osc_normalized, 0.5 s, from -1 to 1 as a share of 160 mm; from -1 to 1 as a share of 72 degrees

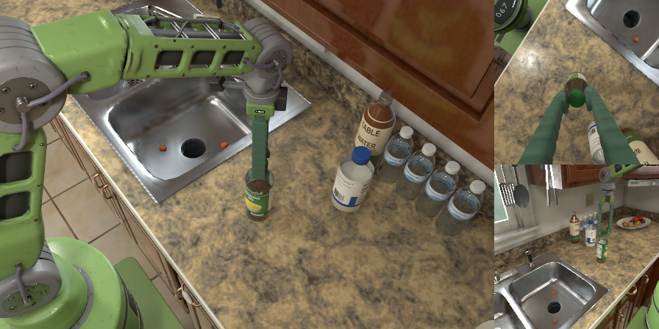R 586 -56 230, 0 0 -100, 70 71 0, 34. Camera 196 -503 1050, 36 45 -82, 78 -63 0

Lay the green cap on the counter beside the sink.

[0.003, 0.005, 0.107, 0.004, -0.003, 0.216, 1.00]
